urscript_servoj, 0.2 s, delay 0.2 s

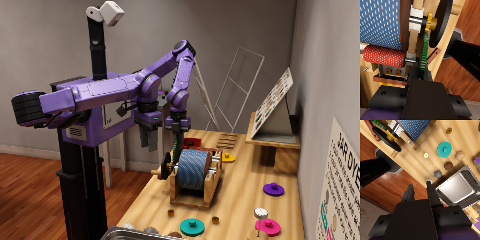R joints 128 60 71 115 -28 -117 27, 430 -232 271, 0 1 -100, 91 -41 0, 34. L joints 131 21 56 114 -39 -73 15, 404 43 160, 1 0 -100, -98 -19 -1, 12. Torso joints 785. Base. Camera 960 -1078 695, -42 85 -32, 90 44 0
servoj([2.2394, 1.0484, 1.2358, 2.0140, -0.4879, -2.0367, 0.4660]) # right
rq_move(162) # right
servoj([2.2836, 0.3636, 0.9719, 1.9959, -0.6793, -1.2770, 0.2676]) # left
rq_move(222) # left
set_torso([0.785])
set_base([0.000, 0.000, 0.0000])

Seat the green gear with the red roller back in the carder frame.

servoj([2.2412, 1.0484, 1.2360, 2.0138, -0.4860, -2.0383, 0.4670]) # right
servoj([2.2791, 0.3587, 0.9616, 2.0009, -0.7039, -1.2564, 0.2708]) # left
rq_move(255) # left
set_base([0.000, 0.000, 0.0001])
